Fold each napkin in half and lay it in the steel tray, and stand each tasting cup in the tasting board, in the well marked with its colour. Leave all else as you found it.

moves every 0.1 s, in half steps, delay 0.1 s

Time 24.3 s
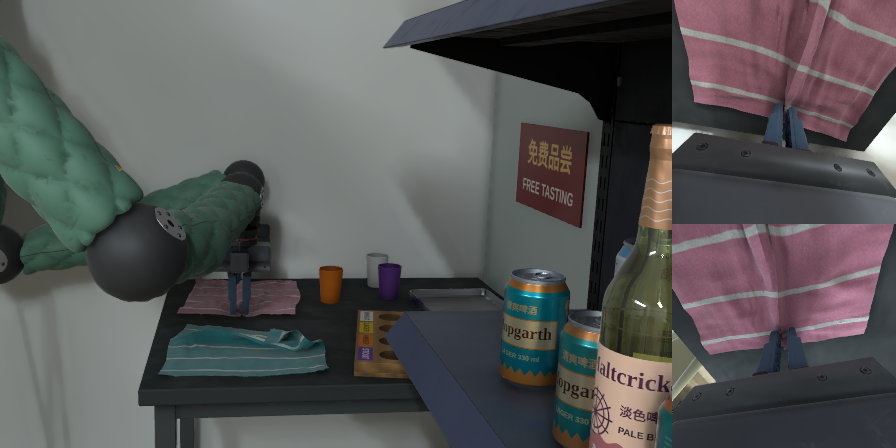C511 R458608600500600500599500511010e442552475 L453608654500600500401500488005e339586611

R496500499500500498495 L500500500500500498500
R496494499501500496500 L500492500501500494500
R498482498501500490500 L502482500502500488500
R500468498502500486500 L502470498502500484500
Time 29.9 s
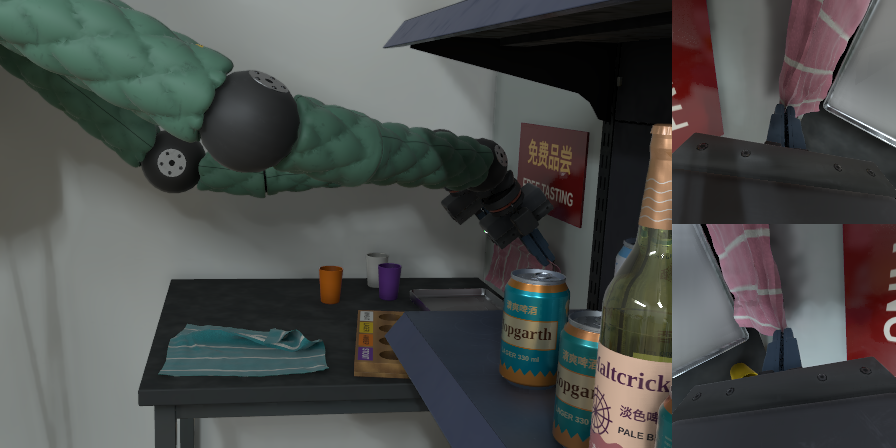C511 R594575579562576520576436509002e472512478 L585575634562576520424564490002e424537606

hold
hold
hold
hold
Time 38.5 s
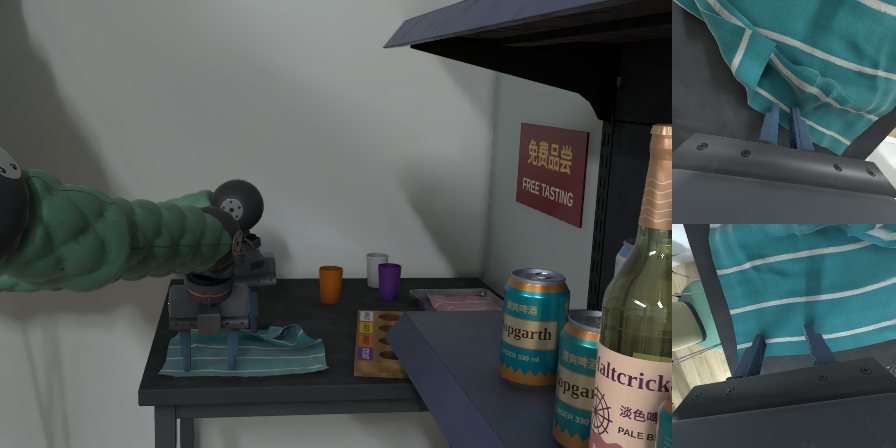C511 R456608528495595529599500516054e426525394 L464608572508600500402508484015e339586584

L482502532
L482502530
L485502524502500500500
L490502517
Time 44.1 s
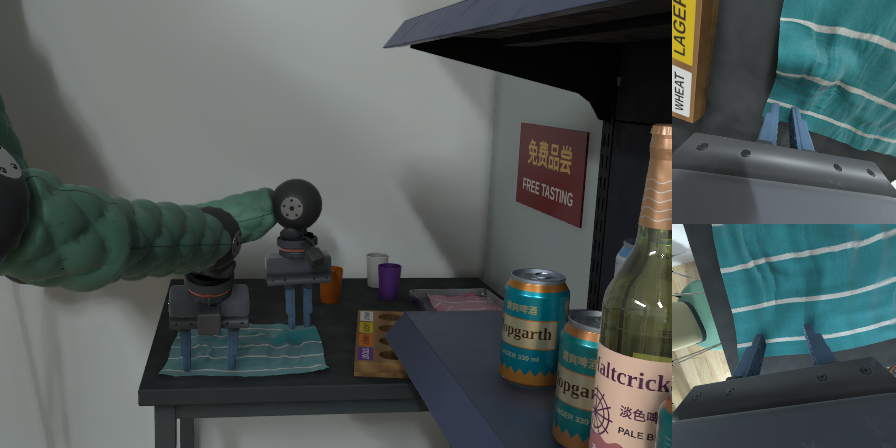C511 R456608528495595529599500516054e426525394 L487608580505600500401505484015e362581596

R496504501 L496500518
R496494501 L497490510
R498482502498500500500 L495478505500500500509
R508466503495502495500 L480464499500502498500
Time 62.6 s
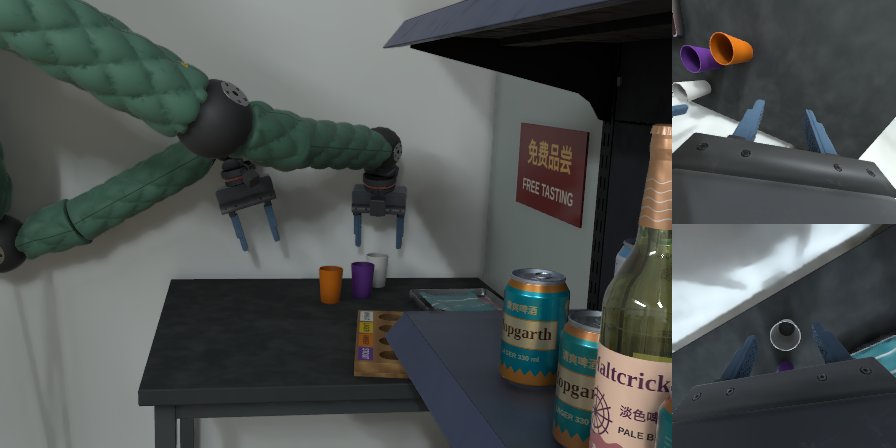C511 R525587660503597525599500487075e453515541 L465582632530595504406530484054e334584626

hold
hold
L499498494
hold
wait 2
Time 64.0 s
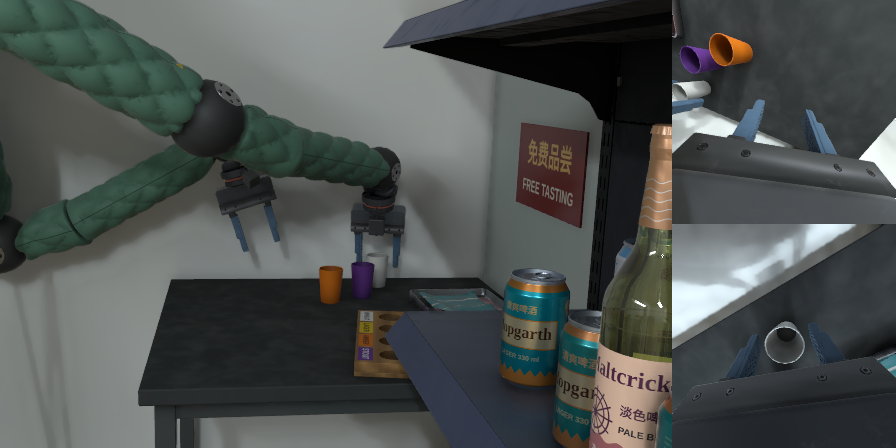C511 R525597660503597524599500487066e449515547 L465583631530595504406530484054e334584626

R497494494502500498476
hold
R497494496500500500500
hold
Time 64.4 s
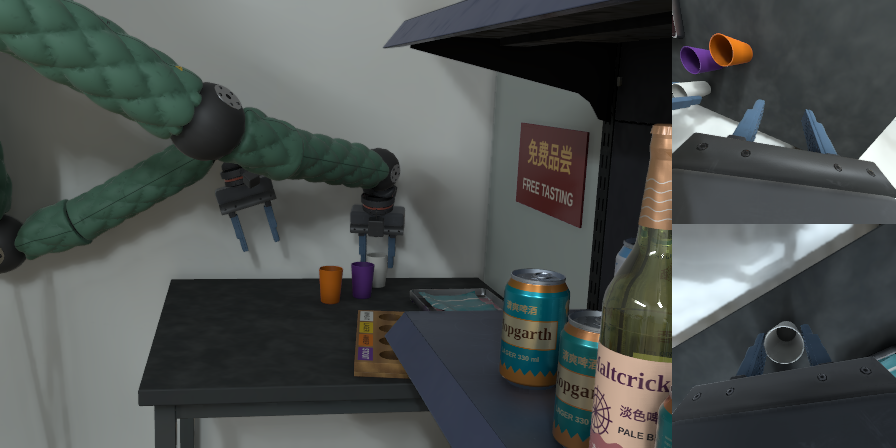C511 R525598660504597524599500487047e449516545 L465583631530595504406530484054e334584626

R496494498500500500494
hold
hold
hold
R499482496
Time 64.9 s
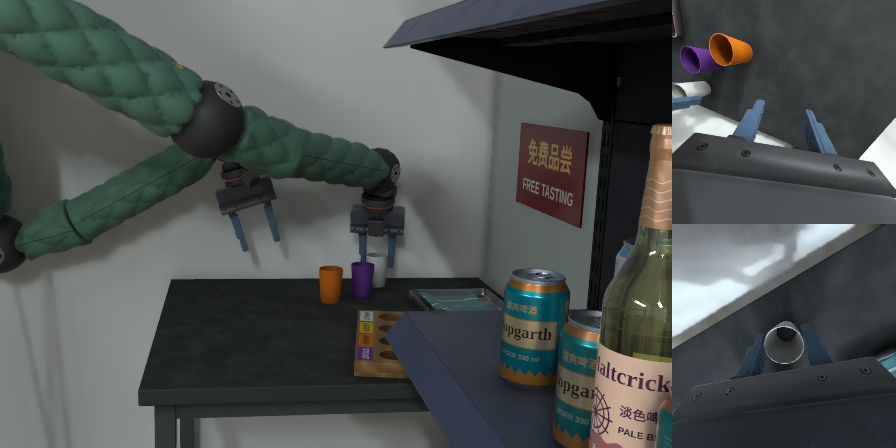C511 R525598660503597524599500487047e449516546 L465583631530595504406530484054e334584626

R499466496
R497442496e503488506
R497422490
R498416467
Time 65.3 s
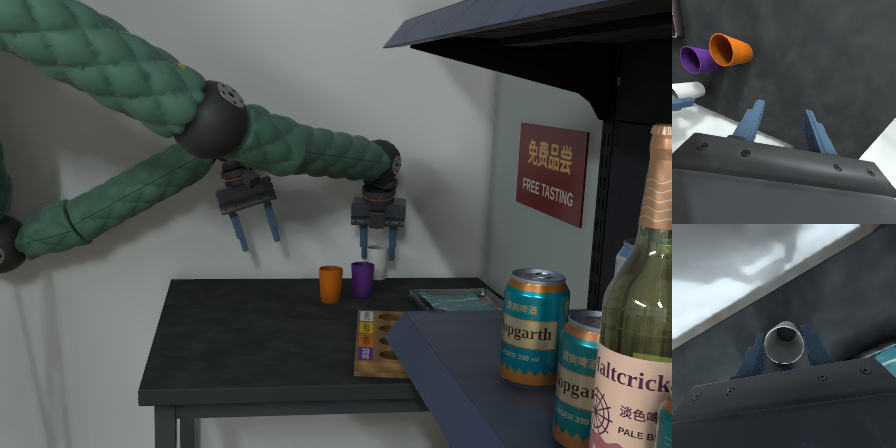C511 R525592660504597524599500487047e451516543 L465583631530595504406530484054e334584626

R499424441
R501450415
R503476400
R502494391
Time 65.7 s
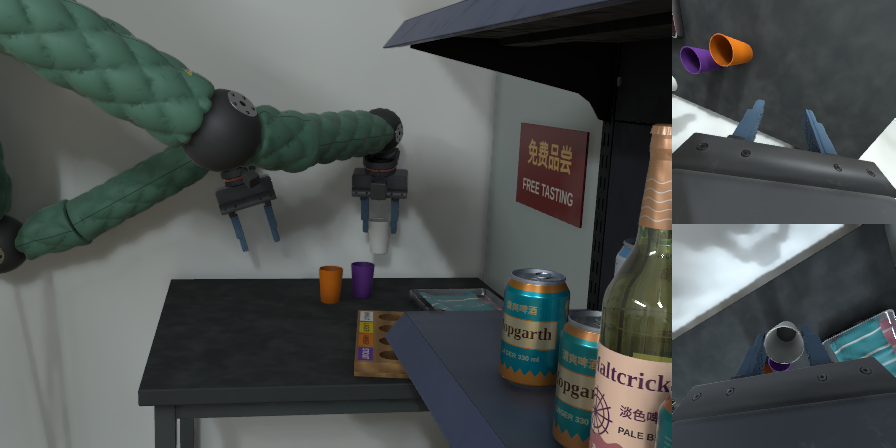C511 R525577649504597524599499487047e458519526 L465583631530595504406530485054e334584626

R500498393e507532412
R502498393e503530414
R502500393e501524413
R502504391
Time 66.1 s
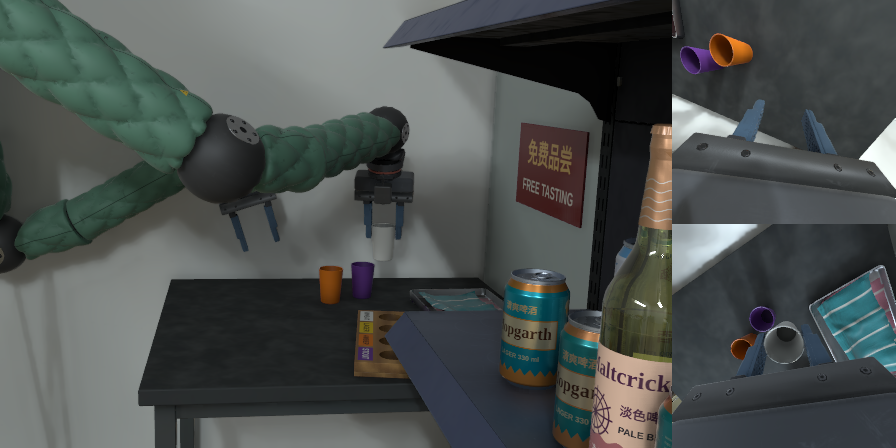C511 R526576626504597524599499487047e461527502 L465583631530595504406530484054e334584626

R502514393
R503522396
R501532397
R499534413
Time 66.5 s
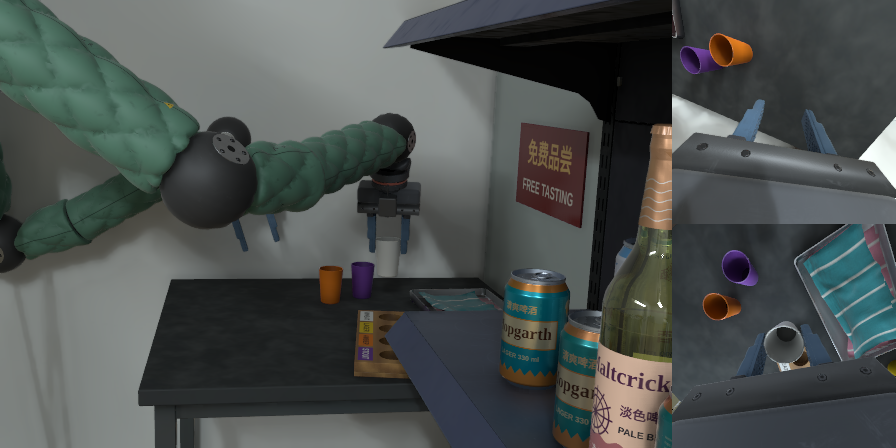C511 R527579603504597524599500487047e460531480 L465583631530595504406530485054e334584626

R502532424e482518451
R501524446
R500514468
R498504486
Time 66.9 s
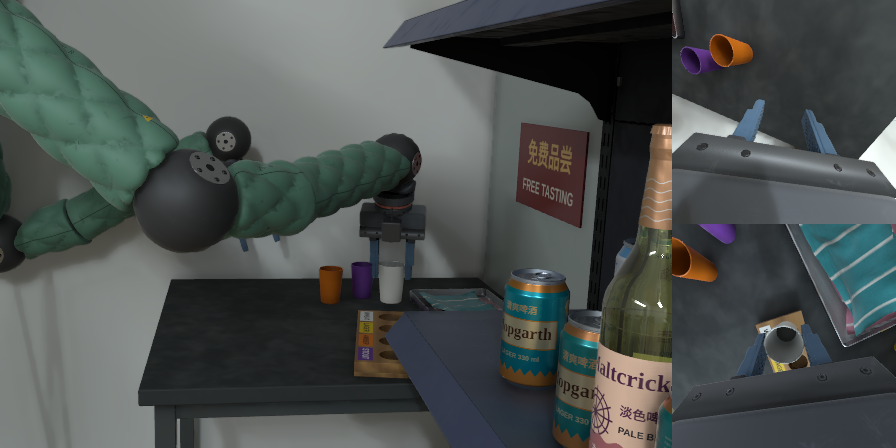C511 R527586586503597525599500487047e457535467 L465582631530595504406530484054e334583626

hold
R498498498
hold
hold
hold
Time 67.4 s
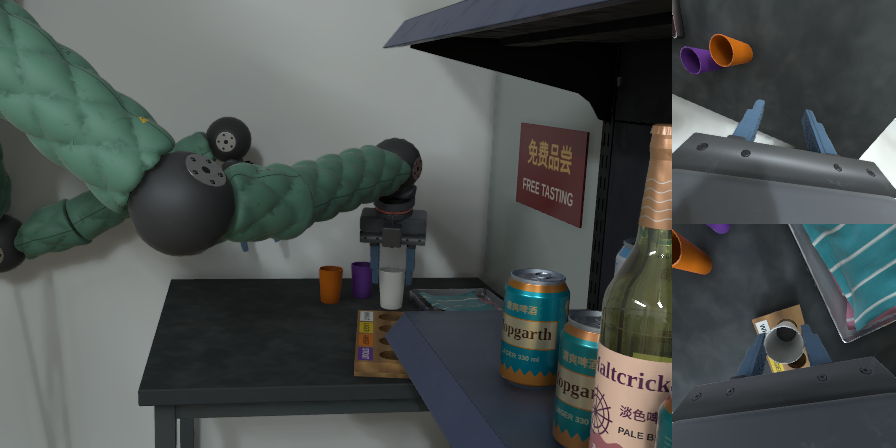C511 R527588584503597524599500487047e456535465 L465583631530595504406530485054e334583626

R496506498
R496518498
R498524498
R498526500
R498524500
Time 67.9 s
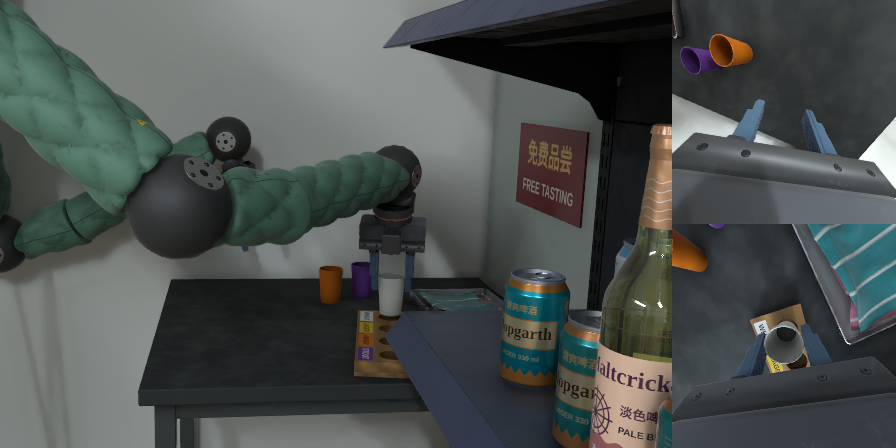C511 R527591584503597524599500487047e455536465 L465583631530595504406530485054e334583626

R498520498
R498510498
hold
hold
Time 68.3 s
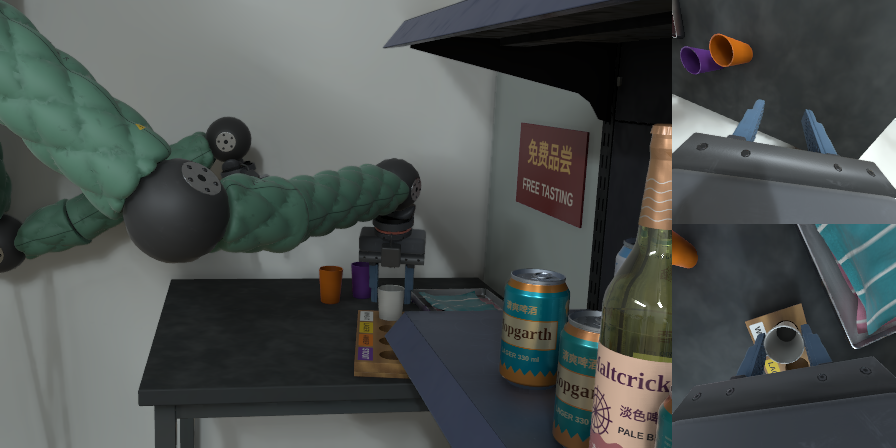C511 R527596584503597524599500487047e454537466 L465583631530595504406530485054e334583626

hold
hold
R498498498
hold
hold
hold
R498498500500500500523
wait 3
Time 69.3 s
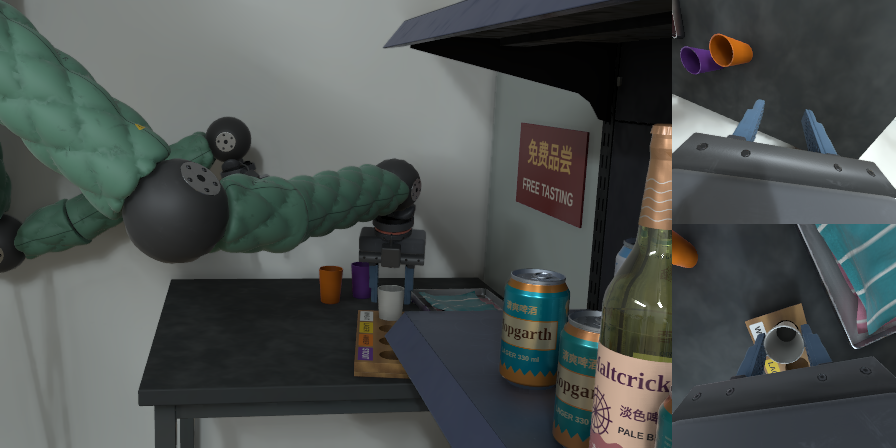C511 R527596584503597524599500487055e454538466 L465583631530595504406530485054e334583626

hold
hold
R498490498
R498478498
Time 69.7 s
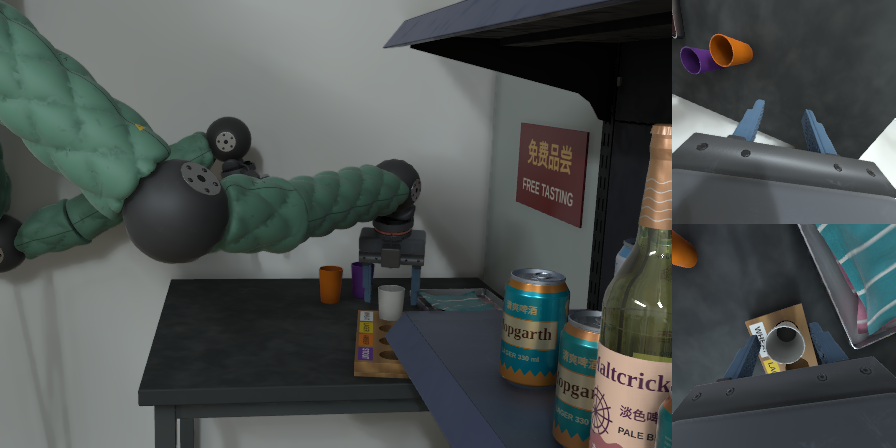C511 R527596584503597524599500487070e454538466 L465583631530595504406530485054e334583626

R496460503
R490440513498500500500
R475446535494500501500
R455472565488500500500e511494570
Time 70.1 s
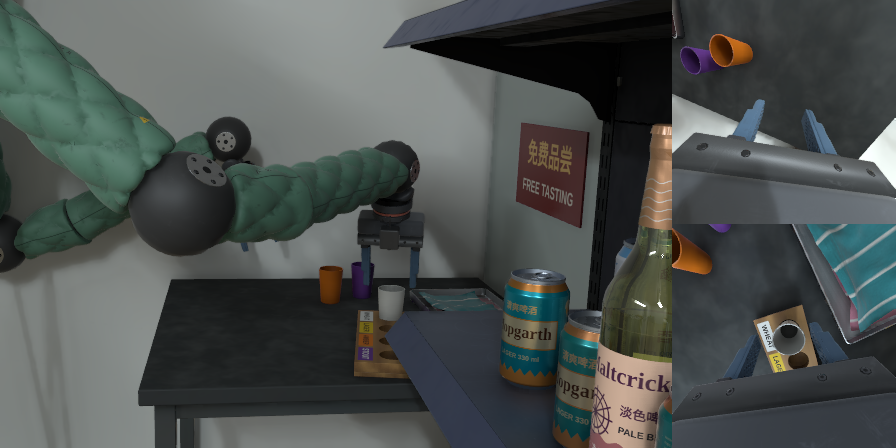C511 R526587586503597523599500487070e456535465 L465583631530595504406530485054e334583626

R443496581486500502503e505502589
R440502587486500502500e504500597
R443502585486500502500e501494599
R443502583486500502500e499492603 L498496498
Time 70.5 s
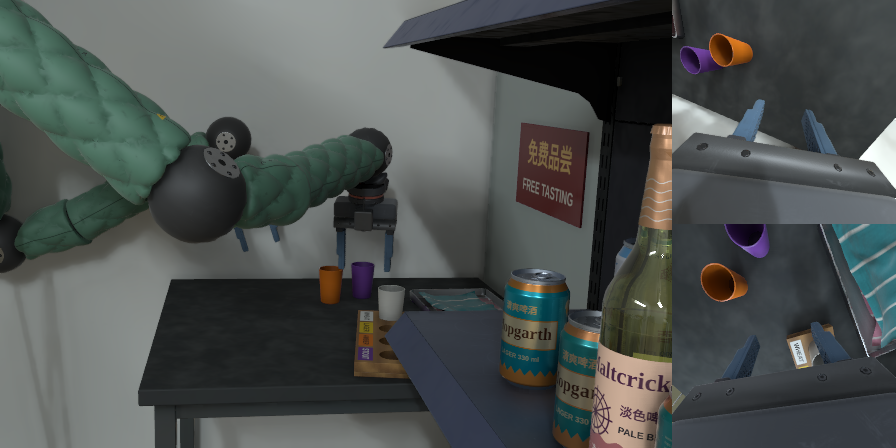C511 R514586604502599513599500487073e458535481 L465583631530595504406530485054e334584626

R443500581486500502500e495492602
R449502570486502500500e492492594
R458500557490500501500
R473498537494500501500
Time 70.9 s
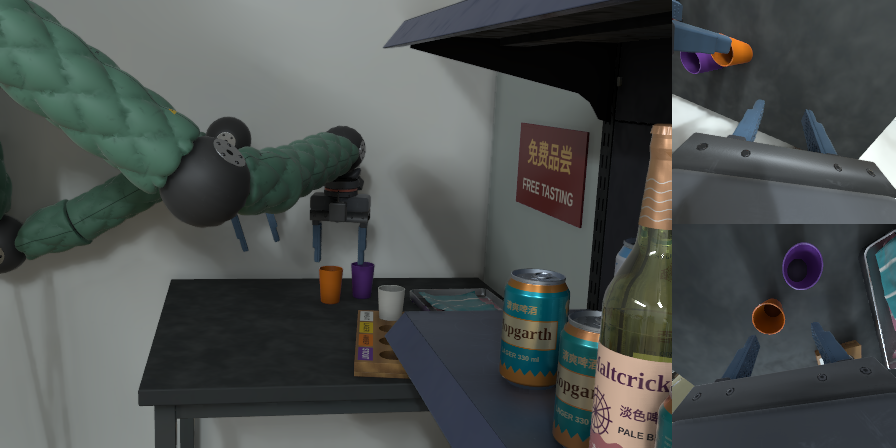C511 R504587619501600503599500486073e457533500 L465583631530595504406530485054e334584626

R486498516
R491498505
hold
hold
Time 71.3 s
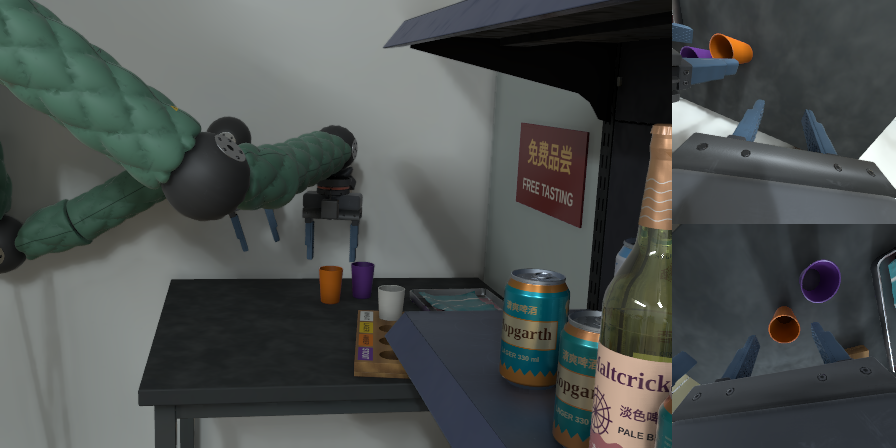C511 R500588625500600500599500486073e456533506 L465583631530595504406530485054e334584626

hold
hold
R498506498
R498516498500500500495
R499532496
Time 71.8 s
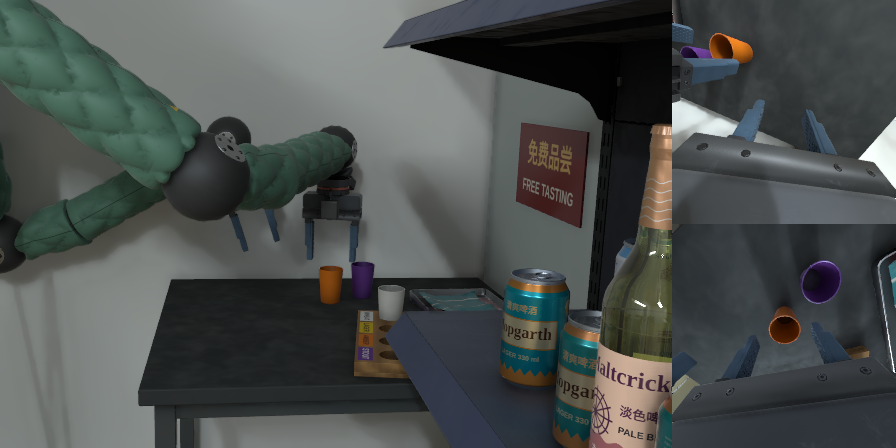C511 R500588625500600500599500486073e456533506 L465583631530595504406530484054e334584626

R499540496500498500493
R499534496
R498520498500500498500
R498510498
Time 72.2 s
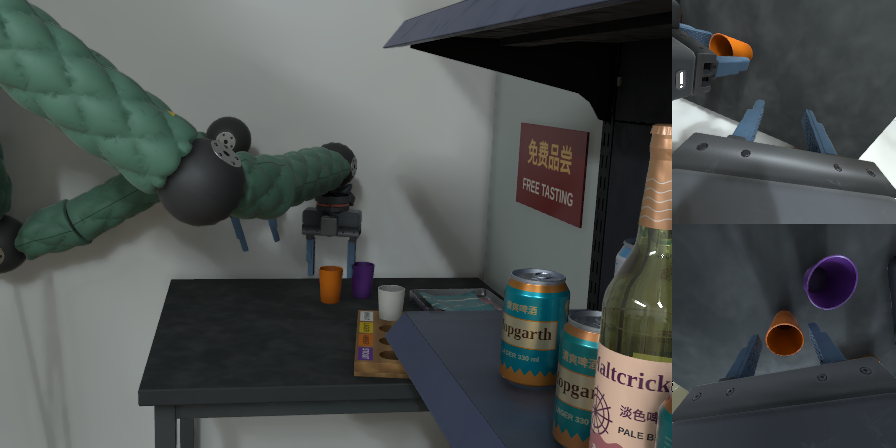C511 R500596625500600500599500487066e454535507 L465583631530595504406530484054e334584626

hold
hold
R498496498500500500476
hold
hold
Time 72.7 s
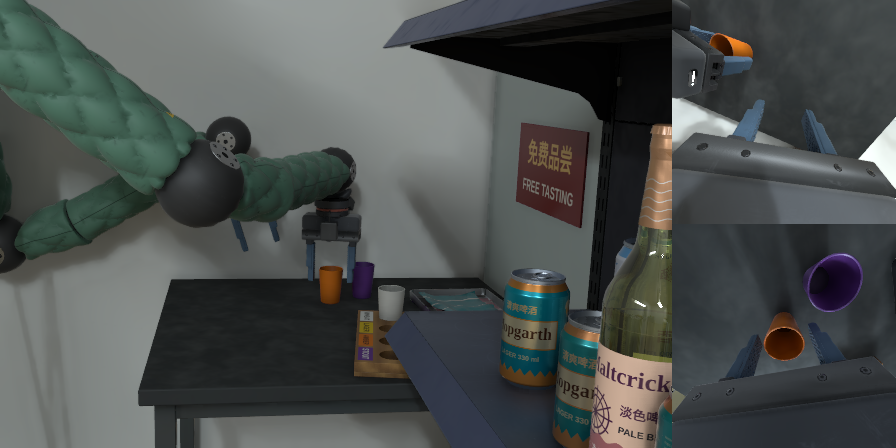C511 R500598625500600500599500487066e454535507 L465583631530595504406530484054e334584626

hold
hold
hold
R498496498500500500495
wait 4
R499494496
hold
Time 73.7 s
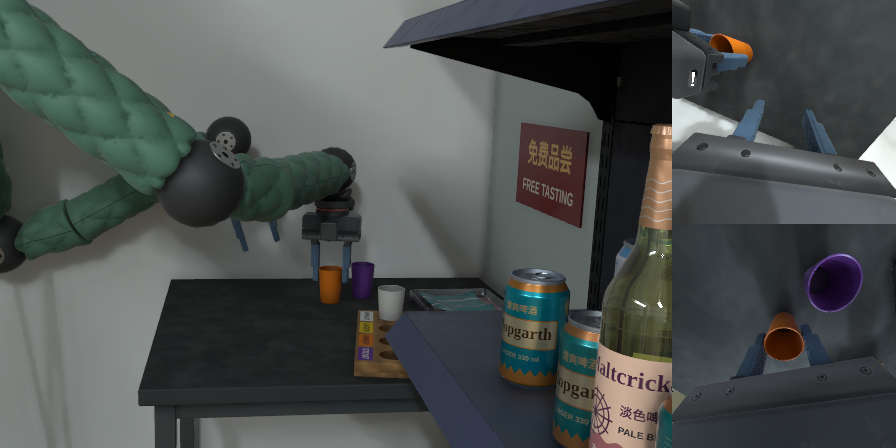C511 R500598625500600500599500487047e454535507 L465583631530595504406530484054e334584626

hold
hold
R501490490500498500500
R505480480500494500500
R511464463500490500500e511492477
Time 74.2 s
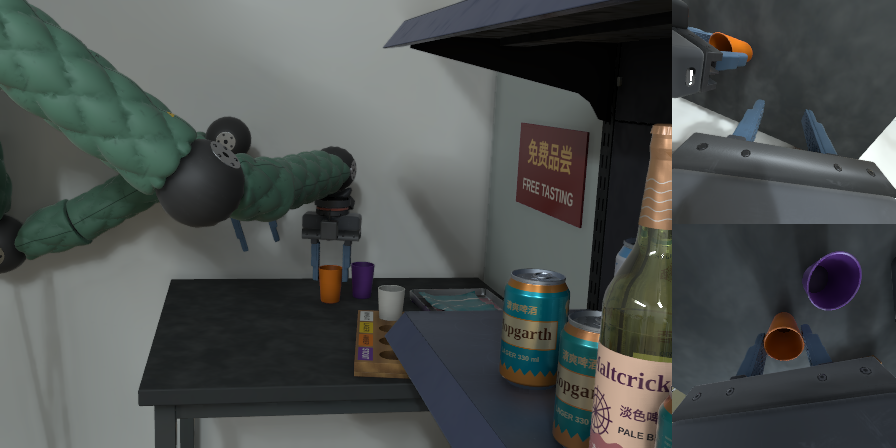C511 R500597624500600499599500487047e454535506 L465583631530595504406530484054e334584626

R517448446500484500500e517488460
R521438434500480500500
R524434424500478500500
R525444418500476502500
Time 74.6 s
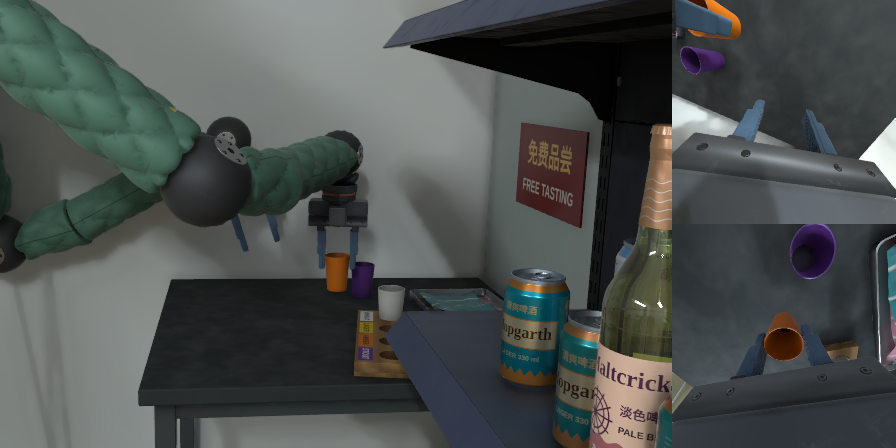C511 R504588614501600500600499499047e458532495 L465583631530595504406530485054e334584626

R527452413500474502500
R530464411500474500500e517480432
R530474407500472500500e511482429
R529486403500470502500e507482428
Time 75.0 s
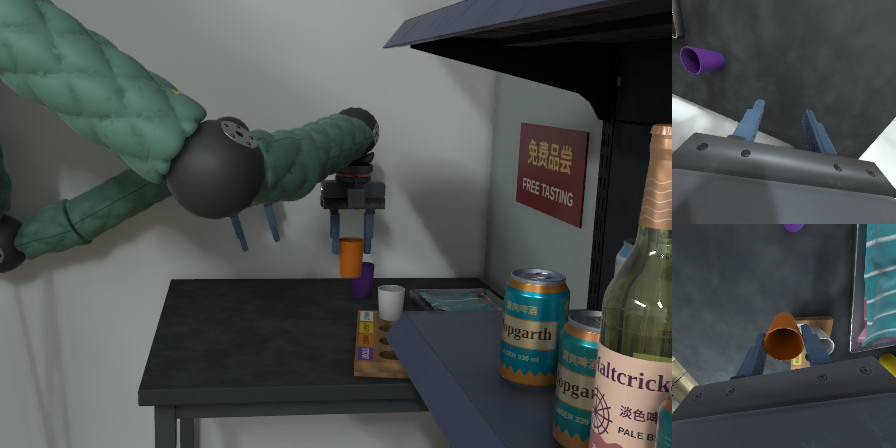C511 R510577596501600500598499518047e463527478 L465583631530595504406530484054e334584626

R533492399500470502500e505480426
R531498401500472500500e503482428
R531500401500472500500e501482432
R530510407500472500500
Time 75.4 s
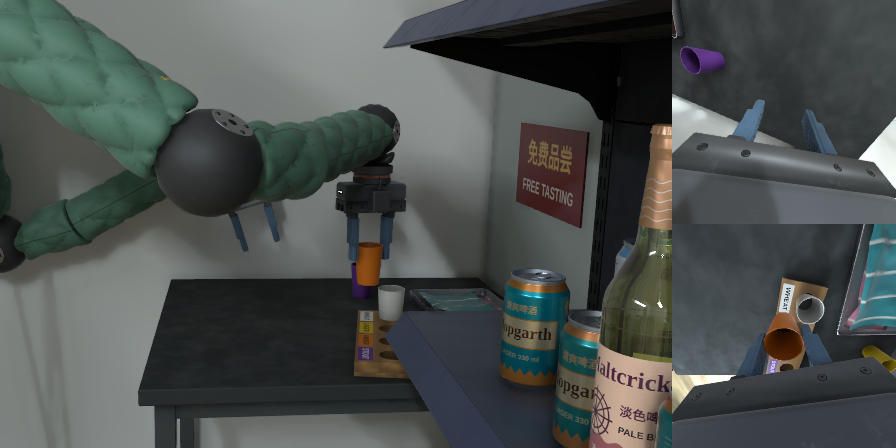C511 R517576574500600500592500539047e464523459 L465583631530595504406530485054e334584626

R530522409498472500500
R524536424498476500500
R520540440500482500500
R511534463500488500500
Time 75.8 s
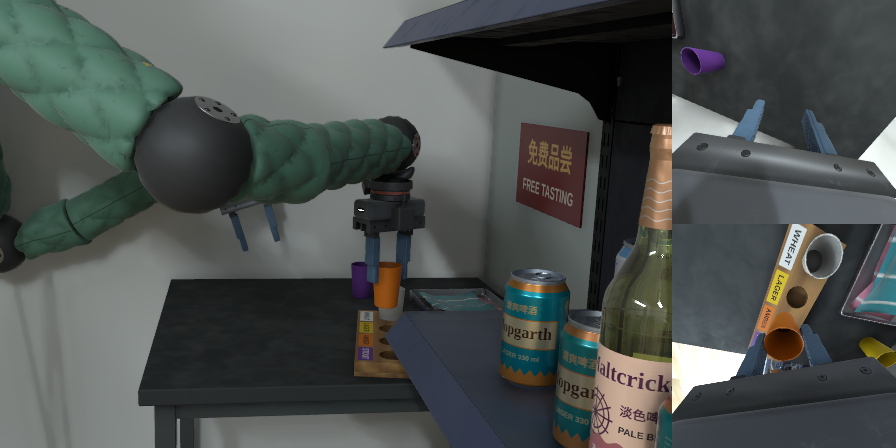C511 R524581555500600499582500557047e463520445 L465582631530595504406530485054e334584626

R504520482
R499508494500498500500
R498502498
R498498500
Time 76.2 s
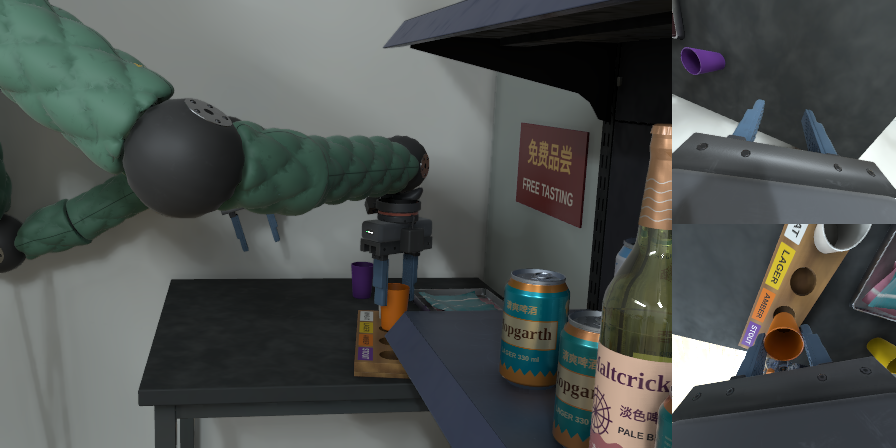C511 R526587550500600499579500562047e461520441 L465582631530595504406530485054e334584626

hold
hold
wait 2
R498496504
hold
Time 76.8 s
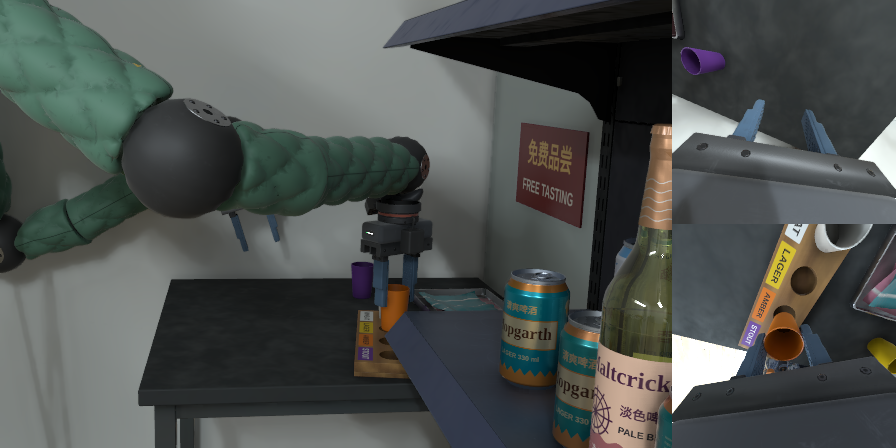C511 R526587549500600500579500562047e461520441 L465582631530595504406530485054e334584626

hold
hold
R498508504
R495518505
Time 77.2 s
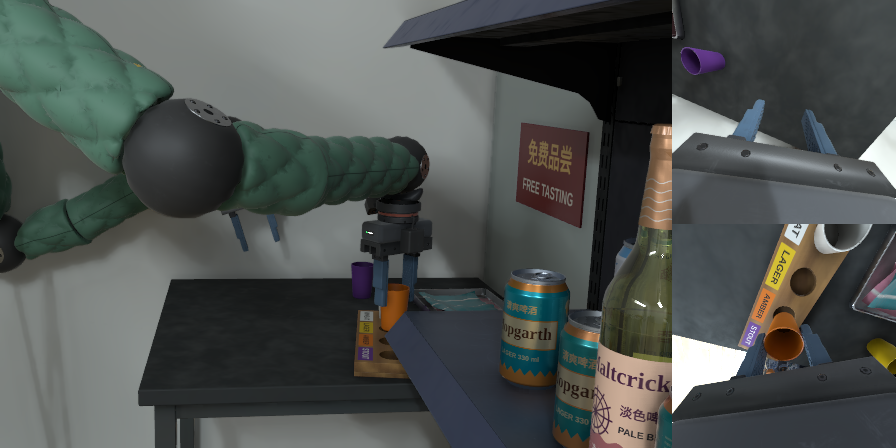C511 R526587550500600500579500562047e461520442 L465582631530595504406530485054e334584626

R495526505
R498526502
R498524500
R498520500
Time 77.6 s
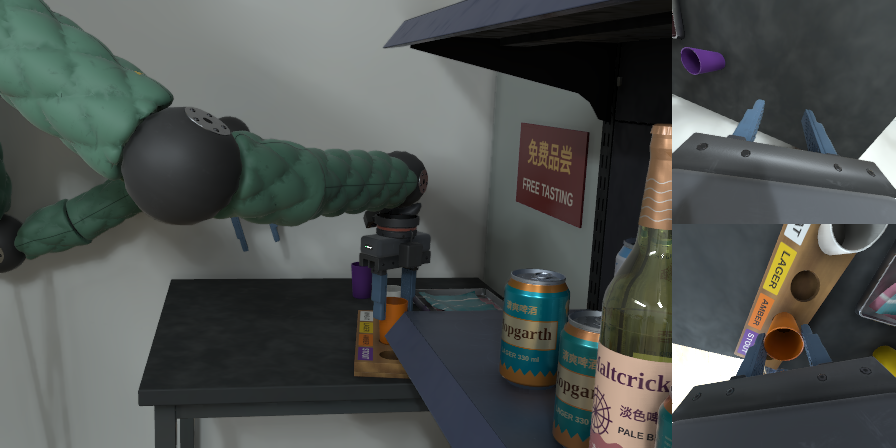C511 R526594551500600500579500562047e460522443 L465582631530595504406530485054e334584626

R498512500
hold
hold
R498496500500500500523
hold
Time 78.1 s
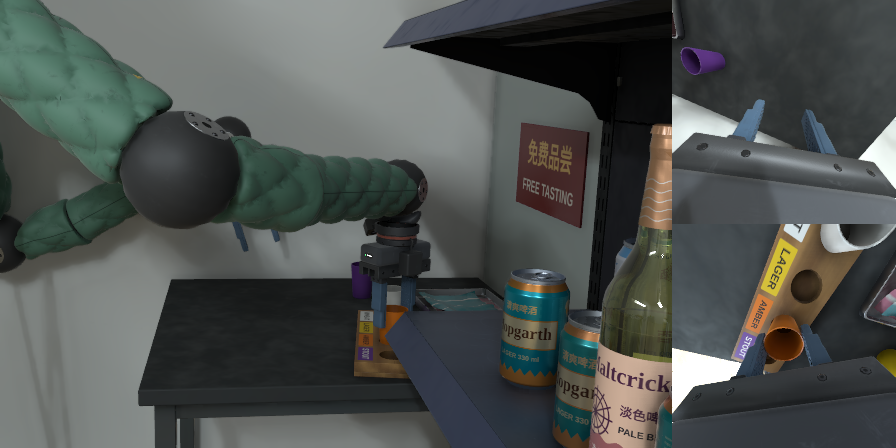C511 R526596551500600500579500562047e460523444 L465582631530595504406530485054e334584626

hold
hold
R498494502
R498486502
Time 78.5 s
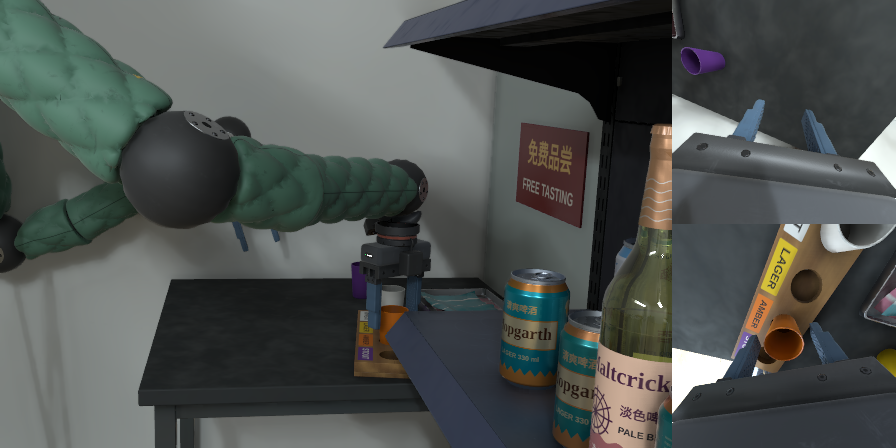C511 R526596550500600500579500562070e460523444 L465582631530595504406530485054e334584626

R498472500
R504452501500496498500e509490507
R518440502500492498500e514482514
R550454504498482498500e524476533
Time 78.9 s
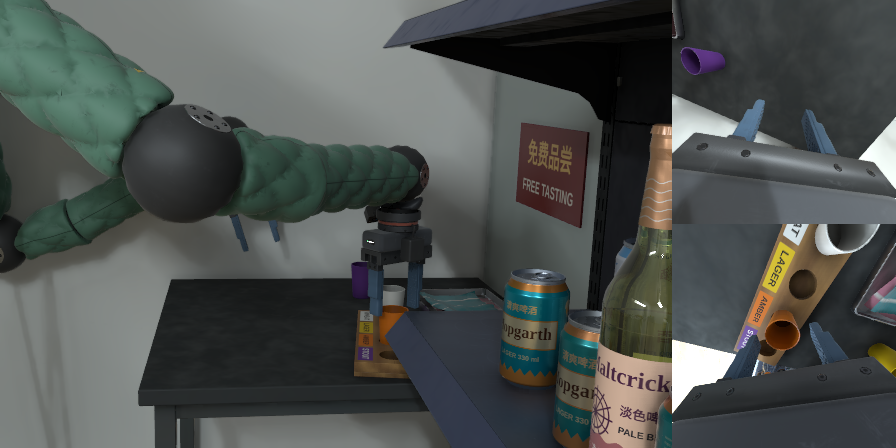C511 R527589551501600500577500563070e461522443 L465582631530595504406530485054e334584626

R580482508499472496500
R595498510497468494500
R601498511497466494503
R598500509497466494500
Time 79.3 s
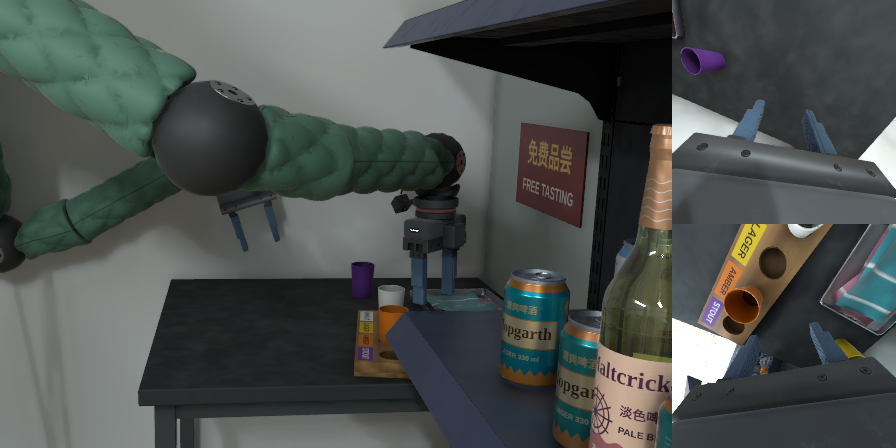C511 R545586552504600499563499578070e466516450 L465583631530595504406530485054e334584626

R596500508497466494500
R598498509497466492500
R596498508497468492500
R586500507497470494500
